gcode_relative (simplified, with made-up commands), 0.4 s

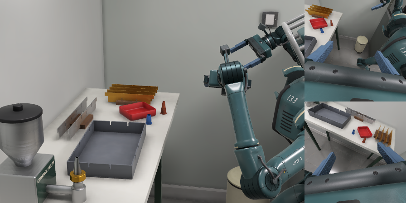R 279 -309 270, 85 25 -46, 44 -81 38, 110. L 349 146 294, 1 -90 -45, -100 1 -5, 110. Base. Camera 416 1476 713, 12 -93 -34, -99 -13 1

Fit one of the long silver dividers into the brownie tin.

M100 (base) 7.5 -0.4 0.9
